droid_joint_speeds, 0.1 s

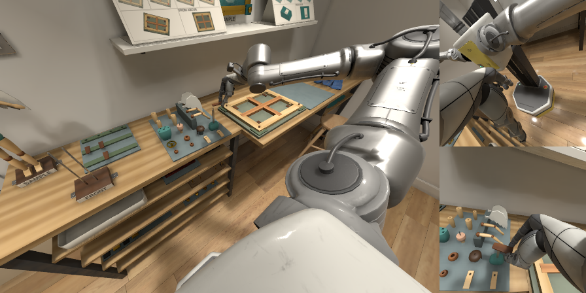R joints 64 105 -71 126 67 -42 82, 586 -434 168, 13 33 -93, 93 -35 0, 7, tips 16 33 134, 18 63 136, 7 49 68, -11 46 61. L joints 15 92 19 131 152 -105 -72, 306 361 218, 0 0 -100, 71 71 0, 104, tips 9 10 133, 25 -112 135, 6 -113 135, -11 -113 131. Torso joints 583. Base. Head -38 46. Camera 116 -50 503, 55 -43 -72, -62 -78 0

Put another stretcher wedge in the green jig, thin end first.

[-0.10, 0.41, -0.06, -0.42, 1.39, 0.50, -1.92, 1.00, 0.000, 0.000, 0.000, 0.000, 0.000, 0.000, 0.000, 0.000, 0.000, 0.000, 0.000, 0.000, 0.00, 0.00, 0.00, 0.00, 0.00, 0.00, 0.00, 0.00, 0.000, 0.000, 0.000, 0.000, 0.000, 0.000, 0.000, 0.000, 0.000, 0.000, 0.000, 0.000, 0.000, 0.000, 0.000, 0.00, 0.00, 0.00]
